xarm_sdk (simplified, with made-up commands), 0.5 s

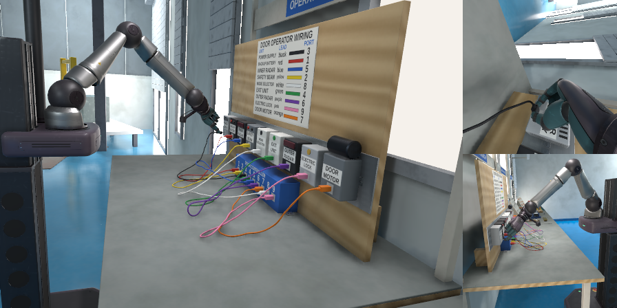R 673 276 163, 71 -4 -70, 5 100 -1, 4, tips 17 32 124, 17 57 125, 7 45 62, -10 43 56, -22 41 51. Base. Camera 228 -1247 392, 32 93 -21, 95 -31 6
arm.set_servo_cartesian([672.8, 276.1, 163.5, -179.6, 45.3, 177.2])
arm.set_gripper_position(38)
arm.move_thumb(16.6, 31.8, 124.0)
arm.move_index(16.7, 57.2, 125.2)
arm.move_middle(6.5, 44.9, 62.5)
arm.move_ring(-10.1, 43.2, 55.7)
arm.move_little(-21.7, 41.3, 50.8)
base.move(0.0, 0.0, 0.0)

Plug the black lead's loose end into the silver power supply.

arm.set_servo_cartesian([682.7, 276.1, 163.4, -179.5, 45.2, 177.8])
arm.set_gripper_position(0)
arm.move_thumb(19.2, 48.7, 118.7)
arm.move_index(18.8, 42.1, 119.2)
arm.move_middle(6.5, 45.0, 62.4)
arm.move_ring(-10.3, 43.5, 55.4)
arm.move_little(-21.2, 41.3, 50.9)
base.move(-0.1, 0.0, 0.0)
